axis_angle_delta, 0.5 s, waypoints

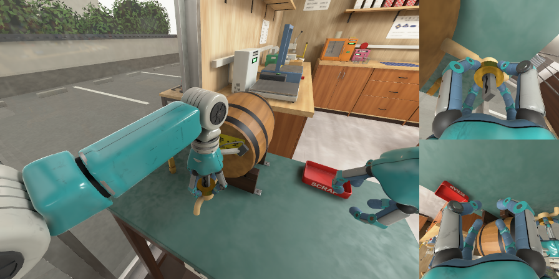R 344 -255 214, 39 3 -92, 39 90 20, 40, tips 0 -26 123, 27 0 123, 0 27 123, -27 0 123. L 434 20 124, -1 0 -100, -58 -82 1, 41, tips 0 27 122, 28 0 122, 0 -27 122, -28 0 122. Base. Head 2 34. Camera 161 2 451, 83 3 -56, 3 -100 0

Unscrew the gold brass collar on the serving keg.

right position: 0.0 0.0 0.0; thumb: 0.0 -0.1 0.1; index: 0.0 0.0 0.0; middle: 0.0 0.0 0.0; ring: 0.0 0.0 0.0
left position: 0.1 0.0 0.1; rotation: 0.01 -0.01 1.00 13.6; gripper: 2.6; thumb: 0.0 -2.6 -1.4; index: -3.7 -0.1 -2.4; middle: 0.0 3.7 -2.4; ring: 3.8 -0.1 -2.4
base: 0.0 0.0 0.0
head: 0.1 -0.1
